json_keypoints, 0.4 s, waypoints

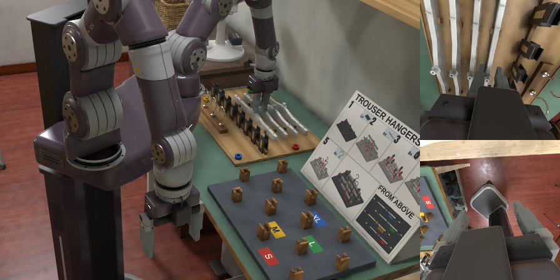R 310 -277 212, 0 0 -100, -52 -85 0, 94. L 158 579 72, 0 0 -100, -63 -78 0, 23. Base. Camera 693 -936 931, -36 76 -53, 89 46 6
{"right": {"points": [310.4, -277.3, 331.7, 339.7, -228.5, 211.6, 280.2, -325.7, 211.7]}, "left": {"points": [157.9, 578.6, 191.6, 144.2, 562.0, 71.6, 171.3, 595.5, 71.6]}, "base": [0.0, 0.0, 0.000]}

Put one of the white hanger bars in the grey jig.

{"right": {"points": [310.5, -277.5, 331.6, 339.8, -228.6, 211.6, 280.2, -325.8, 211.6]}, "left": {"points": [156.3, 580.1, 147.3, 142.6, 563.5, 27.3, 169.8, 597.0, 27.3]}, "base": [-0.1, 0.0, 0.000]}
